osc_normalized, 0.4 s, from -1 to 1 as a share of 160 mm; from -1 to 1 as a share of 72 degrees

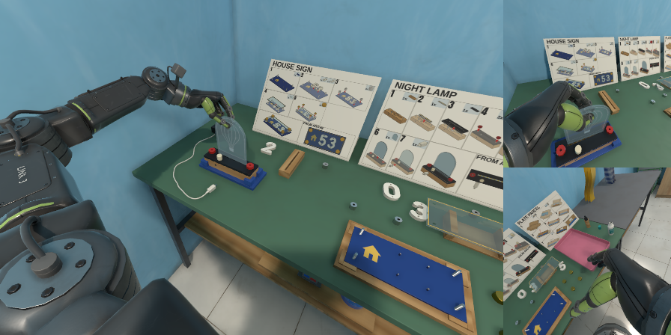R 322 -363 1107, 56 52 -65, 47 -84 -27, 96, tips 15 -12 123, 21 106 124, 4 106 125, -13 107 122, -28 104 102. L 497 473 969, 13 -64 -76, -99 -6 -12, 0, tips 15 -39 124, 23 -54 125, 6 -52 125, -10 -43 56, -22 -41 51. Base. Head 39 41. Camera 84 53 1305, 59 47 -66, 63 -78 0

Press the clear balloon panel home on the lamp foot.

[0.001, 0.003, 0.000, 0.000, 0.000, 0.000, -1.00, 0.000, 0.000, 0.000, 0.000, 0.000, 0.000, 0.000, 0.000, 0.000, 0.000, 0.000, 0.000, 0.000, 0.000, 0.000, -0.002, -0.011, 0.007, 0.014, 0.011, 0.017, 1.00, 0.000, 0.000, 0.000, 0.000, 0.000, 0.000, 0.000, 0.000, 0.000, 0.000, 0.000, 0.000, 0.000, 0.000, 0.000, 0.000, 0.000, 0.000, 0.000, 0.000]
